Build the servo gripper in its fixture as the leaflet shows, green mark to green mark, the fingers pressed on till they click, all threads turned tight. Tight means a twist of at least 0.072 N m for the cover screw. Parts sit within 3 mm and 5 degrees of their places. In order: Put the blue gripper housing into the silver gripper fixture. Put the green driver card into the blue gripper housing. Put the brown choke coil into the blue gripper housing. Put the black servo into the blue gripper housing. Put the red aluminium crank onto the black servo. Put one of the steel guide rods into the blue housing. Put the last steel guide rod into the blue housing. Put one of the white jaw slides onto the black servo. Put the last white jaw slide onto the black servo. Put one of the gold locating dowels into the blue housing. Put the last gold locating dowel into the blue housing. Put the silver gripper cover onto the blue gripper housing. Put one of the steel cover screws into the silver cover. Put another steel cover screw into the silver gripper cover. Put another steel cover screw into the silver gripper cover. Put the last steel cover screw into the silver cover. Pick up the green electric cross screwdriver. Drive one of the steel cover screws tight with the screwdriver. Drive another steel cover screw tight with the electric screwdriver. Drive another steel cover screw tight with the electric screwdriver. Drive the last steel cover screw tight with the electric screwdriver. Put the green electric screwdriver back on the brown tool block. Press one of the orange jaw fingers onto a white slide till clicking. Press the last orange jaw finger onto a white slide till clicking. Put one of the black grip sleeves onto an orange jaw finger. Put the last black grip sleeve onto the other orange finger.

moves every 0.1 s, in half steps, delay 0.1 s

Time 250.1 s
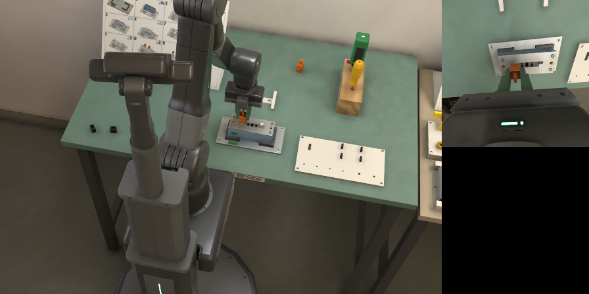C553 R523835530500600500598500480019e493695498

R498510500
R500510498
R500510498
hold
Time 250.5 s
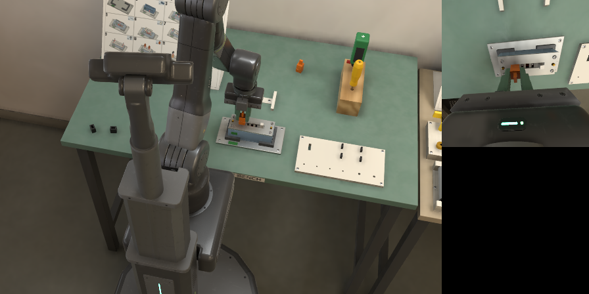C553 R523837530500600500598500480019e494696500

hold
hold
R500506500
R500510500
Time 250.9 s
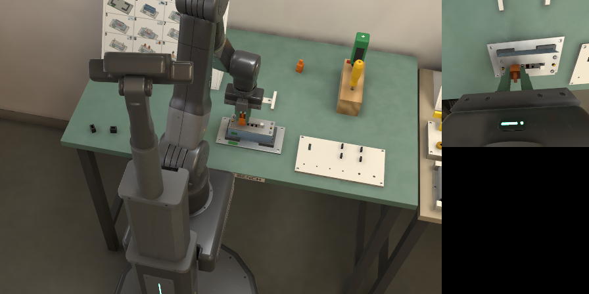C553 R523837530500600500598500480019e494696501

R500514498
R500516498
hold
hold
